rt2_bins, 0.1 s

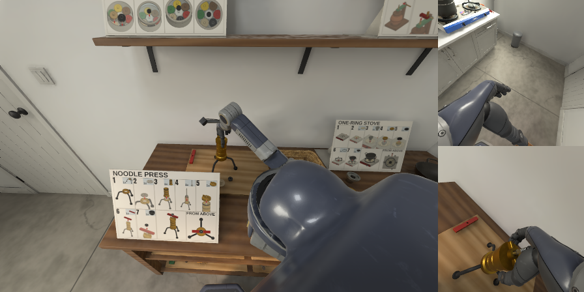R 490 -504 226, -1 -1 -100, 78 -62 0, 65, tips 15 7 125, 24 87 125, 7 87 125, -10 41 60, -22 40 54. L 365 458 433, 61 -37 -70, -10 -91 40, 96, tips 15 12 123, 21 -106 124, 4 -106 125, -13 -107 122, -28 -104 102. Base. Head -47 40. Camera 90 -62 689, 52 -56 -64, -73 -69 0

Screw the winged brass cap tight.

0 128 128 128 129 128 166 87 128 128 128 128 128 128 128 128 128 128 129 129 127 129 128 128 128 128 128 128 128 0 128 128 128 128 128 128 128 128 128 128 128 128 128 128 128 128 128 128 128 128
